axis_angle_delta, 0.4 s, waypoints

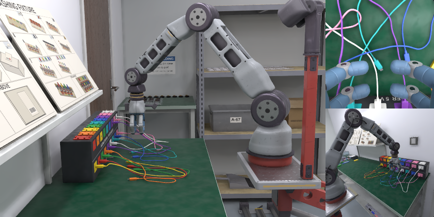R 796 -240 90, 0 0 -100, 2 100 0, 28, tips 18 -22 131, 18 22 131, -18 22 130, -18 -22 131. Base. Camera 656 1373 476, 2 -99 -17, -100 -1 -2

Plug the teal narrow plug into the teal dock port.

position: -0.1 0.2 -1.8; rotation: 0.99 0.11 0.09 0.1; gripper: 2.7; thumb: 0.0 -0.1 0.0; index: 0.0 0.0 0.0; middle: 0.0 0.0 0.0; ring: 0.0 -0.1 0.0
